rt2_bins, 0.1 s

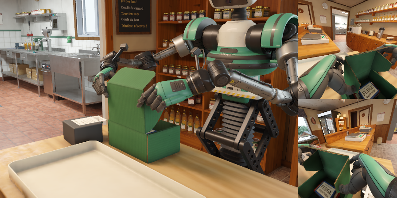R 609 -104 186, 0 72 -70, 96 19 19, 48, tips 14 4 124, 15 89 126, 6 44 74, -10 40 66, -22 39 59. L 605 94 184, 2 -72 -70, -97 17 -19, 47, tips 14 -4 124, 15 -89 126, 6 -43 74, -10 -40 66, -21 -39 59. Base. Camera 1178 751 403, -63 -74 -22, -76 65 0

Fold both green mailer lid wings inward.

0 122 129 125 136 116 133 130 128 128 128 128 128 128 128 128 128 128 128 128 128 128 128 122 127 125 121 115 124 130 128 128 128 128 128 128 128 128 128 128 128 128 128 128 128 128 128 128
